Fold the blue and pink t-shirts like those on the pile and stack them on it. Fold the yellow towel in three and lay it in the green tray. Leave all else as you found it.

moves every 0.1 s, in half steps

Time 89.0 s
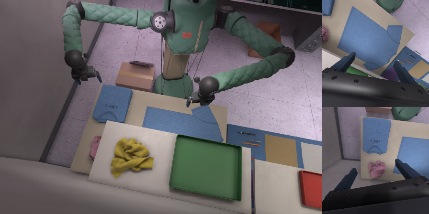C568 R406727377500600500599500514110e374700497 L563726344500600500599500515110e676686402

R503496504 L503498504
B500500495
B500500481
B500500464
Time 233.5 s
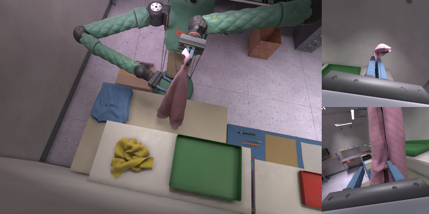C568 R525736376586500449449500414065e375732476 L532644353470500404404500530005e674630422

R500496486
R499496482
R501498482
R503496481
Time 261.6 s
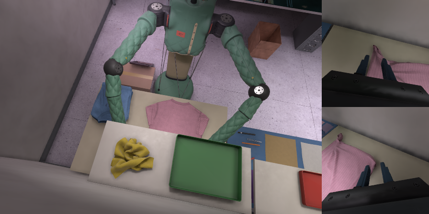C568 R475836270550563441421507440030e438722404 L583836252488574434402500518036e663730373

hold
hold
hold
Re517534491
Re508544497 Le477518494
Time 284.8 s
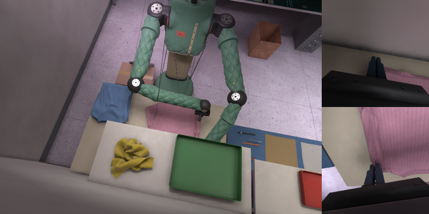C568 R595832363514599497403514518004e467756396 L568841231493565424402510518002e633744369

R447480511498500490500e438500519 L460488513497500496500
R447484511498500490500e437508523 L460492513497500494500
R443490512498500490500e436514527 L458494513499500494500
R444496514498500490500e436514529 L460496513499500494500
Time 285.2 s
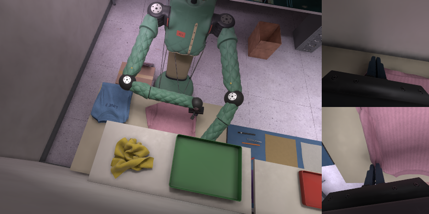C568 R584829365521598496404521518004e453755401 L560840232494564423403513518002e627744368

R446502514498500490500 L458500513499500494500
R445504512500500490500 L462502513
R445508512500500490500 L460504513501498496500
R445510512498500490500 L460504513501498494500
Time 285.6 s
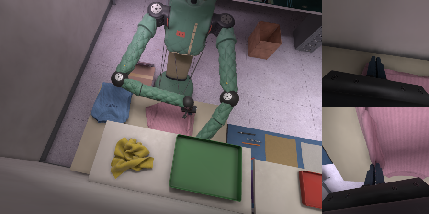C568 R573830367528596495406528518004e439757408 L552841234497564423403516518002e620745368

R447516511496500490500 L460508513501500494500
R449522513498500488500 L464512512503500493500
R455530510498500488500 L470516511503500493500
R461536509498500488500 L470518513503498493500
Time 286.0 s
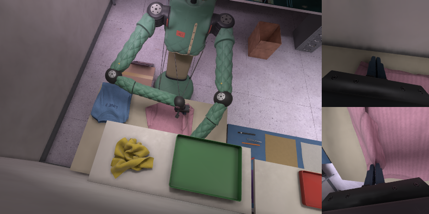C568 R562835369535594494408535517004e427762417 L544844235500566425404520518002e612749369

R467544510498500490500e467530534 L477518510503498493500
R473546507498500488500 L479520510503498493500
R481548505498500488500 L488522510503500493500
R485550505498500488500 L490524512503500493500
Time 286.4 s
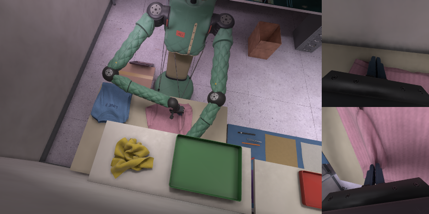C568 R556845370542590493411543517004e421768424 L539849236503567426404524518002e603754371

R491542506499500492500 L497516507503498495500
R496530503497500494500 L497512509
R500516502
L503496508
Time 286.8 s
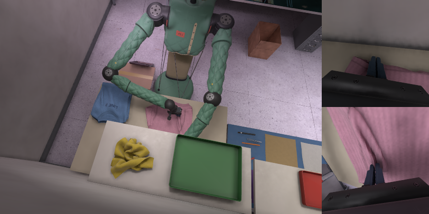C568 R555852370546588492413547516004e419773428 L538853237505568427405526517002e599758373

hold
hold
hold
hold
R504498501
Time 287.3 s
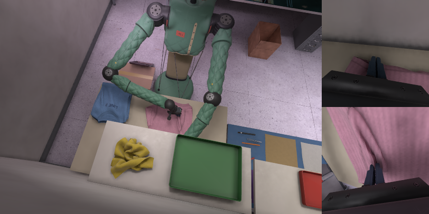C568 R554852370546588491413547516004e419773428 L538853236505568427405526517002e599758373

R506498499
hold
hold
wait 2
R498498502500500500532 L499494508500500500530
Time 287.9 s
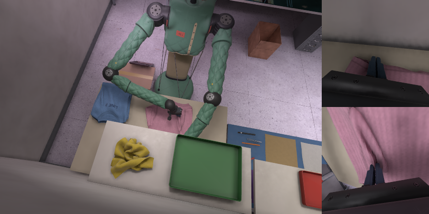C568 R555852370546588491413547516004e419774428 L538853236505568427405526517002e599758373

R494498503 L495494509
R491496506 L490492510
R487494506 L488490510
R485492505500500502500 L486490513
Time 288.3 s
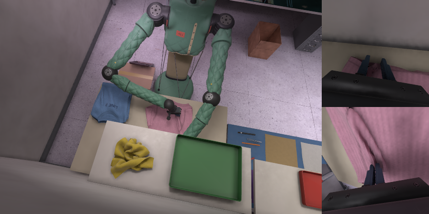C568 R553852371546588492413547516004e417773429 L536853237505568427405526517032e597758373

R484492503501500504500e497488496 L488488512
R487490504501500504500 L490486512500502502500
R489486504501500504500 L494484513e469516509
R493488505 L498486513500500502500
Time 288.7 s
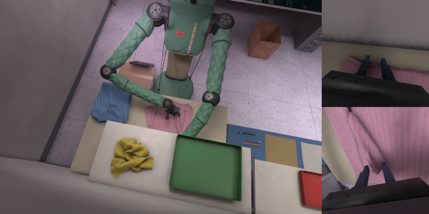C568 R550850371544589492412545516036e415770429 L533852238504569428405525518032e597757373

R492486503501500504500 L496482511
R485478505501500508500 L495480519501500506500
R472462503502500512500 L495468529502500510500
R447450499501500520500 L498456547502500514500
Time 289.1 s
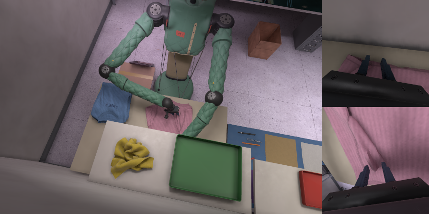C568 R546846371540591493410541517036e414766429 L532848241502569428404521518032e601751371

R424448495501500526500 L502452567505500517500e562452483
R407460488496502525500 L512462579511500514500
R403478480491504520500e465458520 L520476580512500510500
R434492485492502512500e478480516 L515492552509498505500
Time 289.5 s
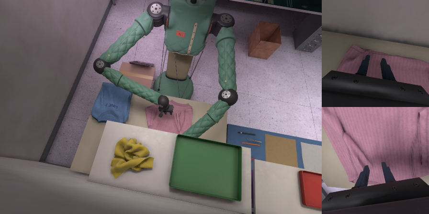C568 R528838369525596490405527517036e406756433 L533841255495572431402511518032e619738367

Re494492503 L508498523
R498500500 L501500506502500502500
L504500501
hold
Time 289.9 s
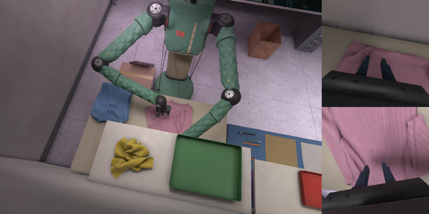C568 R524838368523597488405525517036e405754434 L533841257495574433402510518032e621737367

hold
hold
R503496504
hold
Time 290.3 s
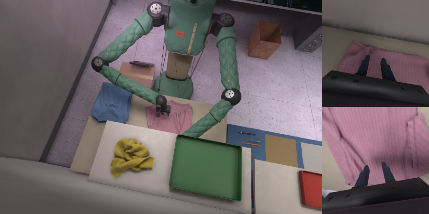C568 R525838368523597488405525517036e405754434 L534841257495574433402510518032e621737367

hold
hold
hold
R483496495499500504500 L505496517502500502504
R459494485495502507500 L508494533504500501500
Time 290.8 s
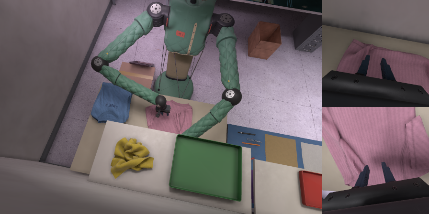C568 R522838367521597487404523517036e405754434 L534841259494574433402509518032e622737367

R430492472492502512500 L512494555509500503500
R412492463488504514500 L511492573511500506500
R404492452487504517500e479480520 L515492587511498506500e540490499
R408494447487504517500e484480513 L516492593511498506500e539488503
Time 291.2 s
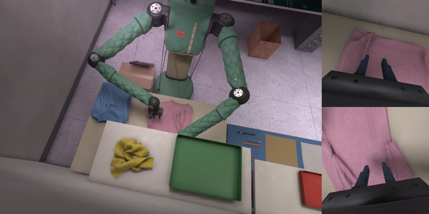C568 R504837358512597479403515517036e399750439 L536840274492578438402505518036e632732367

R418494439485502517500e494486503 L515492597515500505500e539488503
R429496433485502517500e503496495 L516492603519500505500e543490503
R441498429482502513500e510502488 L515492609520500500500e534488506
R451500429480502512500e510504488 L515490611522500498500e525484504
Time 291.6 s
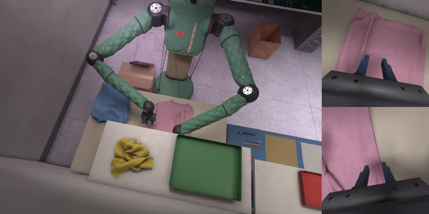C568 R490837344502595468402507518036e397747441 L539838295491585448402500518036e643727369

R457502428479502510500e515508483 L513486609524500496500
R461502428479502510500e519512480 L511486610526500496500
R465504425479502510500e523518478 L509486612526500496500
R469504424480500512500e526516473 L507488612526500496500
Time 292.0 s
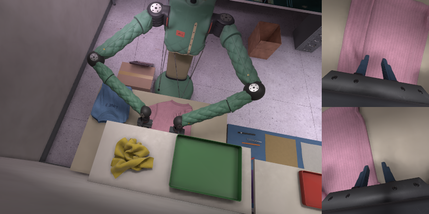C568 R481838329495589455402503518036e399748439 L541836317493593463402500518036e650721370

R475506417479500510500e533516466 L502492613526500496500
R481504412479500508500 L497494612526500496500
R486504409483500507500 L487496612523500494500
R493502412487500504500 L474498608519500493500
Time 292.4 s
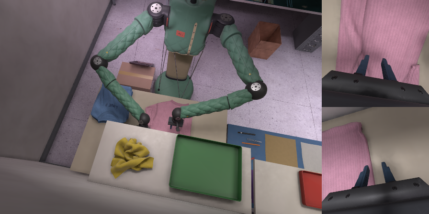C568 R477840310490583445402500518036e404750433 L539835339497598478402501518036e651719370

R499500411488500502500e554520450 L461498602517500495500e453510488
R502504416488500502500e558518449 L452498598517500495500
R504502420490500502500e560522451 L443496591515500495500
R507502422490500502500e561526455 L437498590515498495500
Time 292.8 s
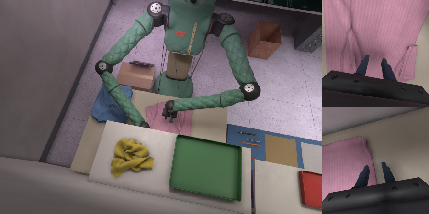C568 R476841292489579439402500518036e413753425 L529835359500599489402502518036e641720368

R507504426490500502500e563526454 L431498581515498495500
R510506427488500502500e565524454 L424498576515500495500
R507506434 L420502563511500496500
R508506440 L414506556508500497500
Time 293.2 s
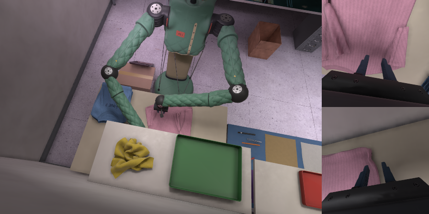C568 R477843278488575435402500518036e423756418 L512836373504600498402504518036e625723367

R508506450498500500500 L413516546503500495500
R509508456 L408524542
R506510462 L411532536498500498500e392540511
R509508468 L414532531498500498500e397536514
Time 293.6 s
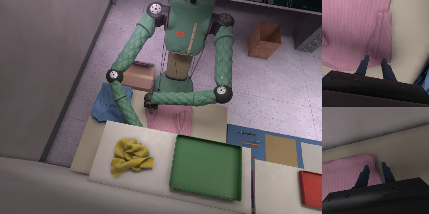C568 R478846268488575435402500518036e432758412 L494842381506600499402507518036e605729368

R506506479e550518475 L429528523e417538514
R506506487 L446520516e441538512
L475504506
hold
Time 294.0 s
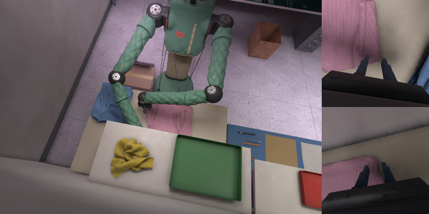C568 R478848265488575435402500518036e436760410 L484846383507600499402507518036e593734370

hold
L502498502500500500500
R502498502
R504500497 L502502502
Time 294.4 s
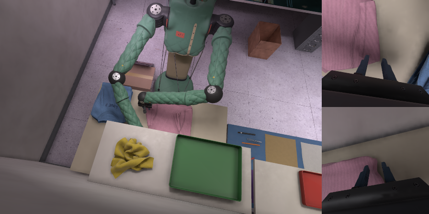C568 R478847265488575434402500518036e436760410 L484846383507600499402507518036e592734370

R505504491 L502508502
R505510485 L504516501
R505514481 L504522501
R505516481 L504524501
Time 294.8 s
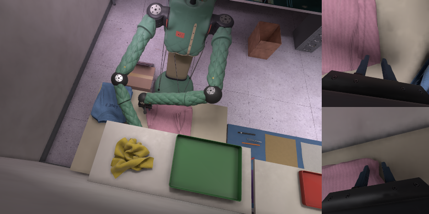C568 R479850261489575435402500518036e440762408 L484850383507600499402507518036e592736370

R505516481 L502526502
R503516483 L502526502
R504518485 L501528504
R502516489 L503522504
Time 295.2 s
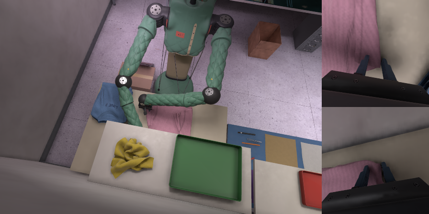C568 R479854258489575435402500518036e447765406 L484856383507600499402507518036e591741371

R503510493 L502514502e489516504
R504504499 L502506500e492514503
Le494514503
R501502504
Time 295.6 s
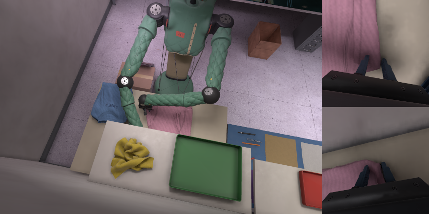C568 R479856256489574434402500517036e449766405 L484857383507600499402507518036e590741371

hold
R501502504500502500490 L502500502500500500490
R501502504500502500490 L502500502500500500490
R501502504500500502490 L500500502500500502490
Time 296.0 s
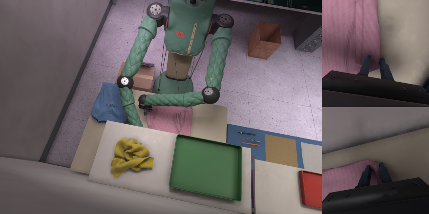C568 R480856256489574434402501518025e449766405 L485857383508600499402508518021e590741371

R501502504500500502490 L500502502500500502490
R501502504502500502490 L500502502500500500490
R499502504502500502492 L501502504500500500492
R499502504500500502492 L501502504500500502494
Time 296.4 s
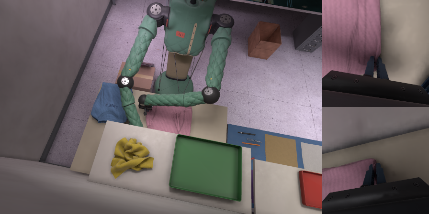C568 R480856256488574434402500518007e450766405 L484857383507600498402508518005e590741371

L501502504500500502495
hold
hold
hold
L503502504500500500490
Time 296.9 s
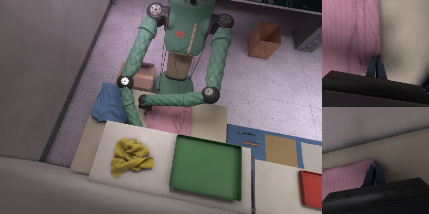C568 R480856256488574434402500518007e449766405 L484857383507600498402507518004e590741371

hold
hold
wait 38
R501496504 L505490503500500502500
R503490504503500504500 L509476503501500506500
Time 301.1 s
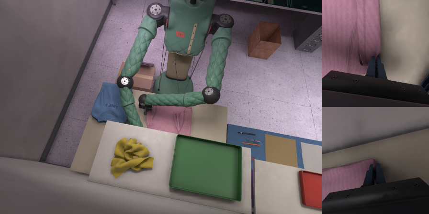C568 R480855256488574434402500518007e449766405 L485856383506600498402506518004e591741371

R505482503501500506500 L514456500502500510500
R511472502501500506500 L522442498502500512500
R515468504499500506500 L528438497502502512500e553474489
R516470501499500506500 L532442496502502512500
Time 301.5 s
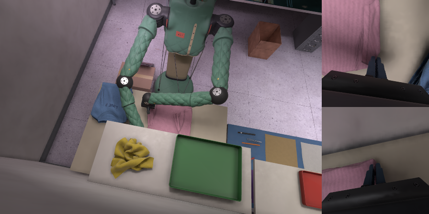C568 R482851256485574434402496518006e449763404 L489846382498600500402498518004e601735369

R518474501499500506500 L538446495504500511500
R522478498501500506500 L544454494504500511500
R524480498501500506500 L549460491502500510500
R526482497 L554464493502500510500
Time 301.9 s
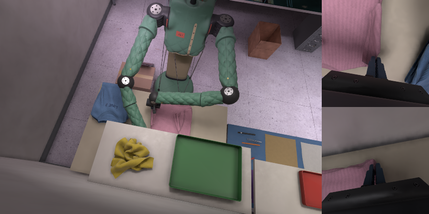C568 R485847255482573434402492518006e451761403 L498837381491600501402491518004e615730367

R528484497499500504500 L556468492502500510500e575494499
R528484497499500506500 L557472492502500510500e575494501
R528484497 L559476492502500510500e582500504
R528486497501500504500 L561480491504500510500e580506506
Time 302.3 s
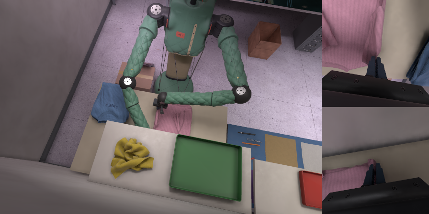C568 R491845254480573434402489518006e455760401 L510832379484599502403483518004e632727367

R530488497501500506500 L561486491504500510500
R530494499499500506500 L561494491502500510500
R530496497499500504500 L563498491502500510500
R530498497499500504500 L561500489502500510500
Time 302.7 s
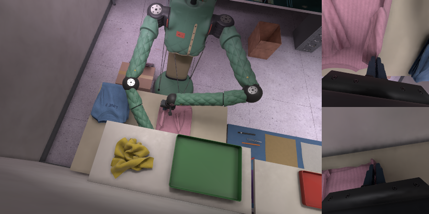C568 R497844252478572434403486518006e460760399 L522831376477597504404476518004e649728370

R528498497501500506500 L561504489502500510500e572516518
R526498497501500506500e567514486 L559508490502500510500
R528500497499500504500e569514486 L557510492502500510500
R526500497499500504500 L556514492502500512500
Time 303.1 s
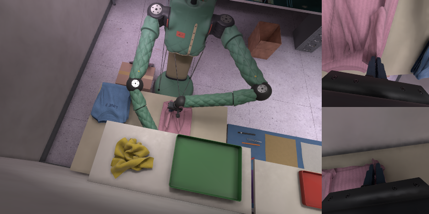C568 R503845251475571434403482518006e467759397 L535833374470595505406470517004e665729374

R524510500501500506500 L556526492502500512500
R522510498501500506500 L550532493502500512500
R518512499499500506500 L542538495502500512500
R516516501499500506500 L536544496502500512500
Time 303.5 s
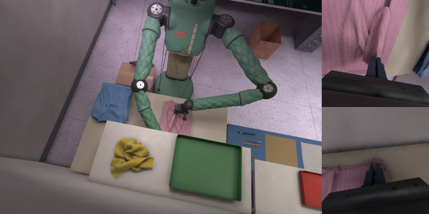C568 R508848250472570434404478518006e474762396 L545840372462592507409461517004e679735380

R511518502499500506500 L528550497502500512500
R509518503499500506500 L522552498502500512500
R505516503 L516546499502498510500
R503510506501500504500 L508532501501500508500e503528506
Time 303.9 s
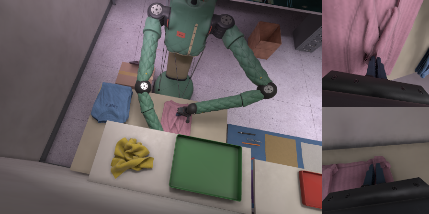C568 R509852249470569434405475518006e480765395 L549850371455589508412454516004e685744384

R501504506 L500516502
L498504502498500502500
hold
hold
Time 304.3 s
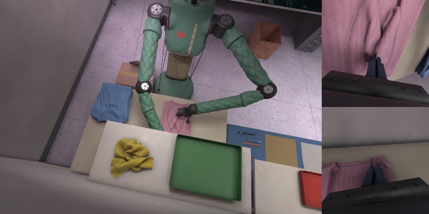C568 R510853250469569434405474518006e481765395 L549852371453588508413453516004e686745384

hold
hold
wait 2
R501494504500500500528 L502498502500500500530
R505494503 L506498501
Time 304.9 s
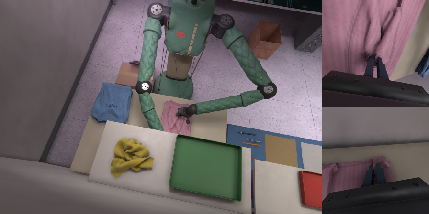C568 R510853249469569434405474518019e482765395 L550852371453588508413453516021e686745385

R511494502 L510496500
R515494504500500498500 L514494502500500498500
R515490504 L516492501
R513488504499500496500 L516490501499500496500
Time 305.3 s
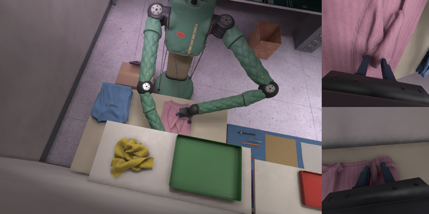C568 R513852249469569434405475518034e484766395 L553851370454589508413453516034e688744386

R513486504497498496500 L512488500499500496500
R511486504497498496500 L510486500499500496500
R507486505499500496500 L508488501499500496500
R503488506 L506490501
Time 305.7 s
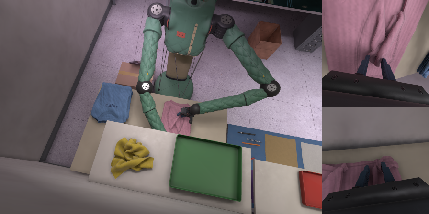C568 R515850249472569434404477518034e483765395 L555849370457590508412456516034e690742386

R501492506 L502492502
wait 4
R499494504
L498498502
hold
hold
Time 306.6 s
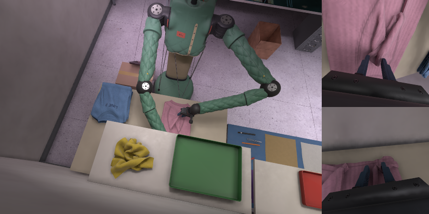C568 R515850249472569434404478518034e483764395 L556849370457590508412456516034e690742387

R501490506500500498510 L510482498499500494510
R501484508499500496500 L525464492498500488500
R502476510499500492500 L543450476495500481500e502456498
R500476514498500490500 L550448463492500475500e501444496
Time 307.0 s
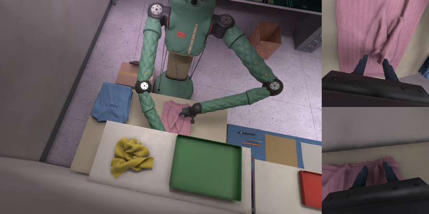C568 R516849249473570433404479518044e480763395 L559845368461592507410461516044e692736387

R496480515498500490500 L546458437484498476500e488456492
R494486513499500492500 L535478419477496482500e482472489
R490486512501500494500 L527488400475494484500
R490492512501500494500 L520490393475494484500
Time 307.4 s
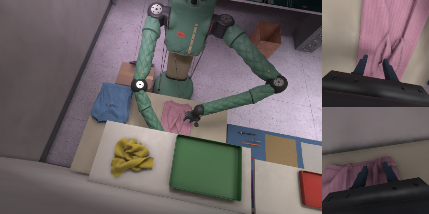C568 R515845252477571433403486518044e473761396 L569838351476597492404478518044e691728386

R484490511501500494500 L511492390475496486500
R484494513501500494500 L503494392473496486500e453498474
R484494515499500494500 L498496393472496491500e448500472
R484496515499500494500 L493496390471496495500
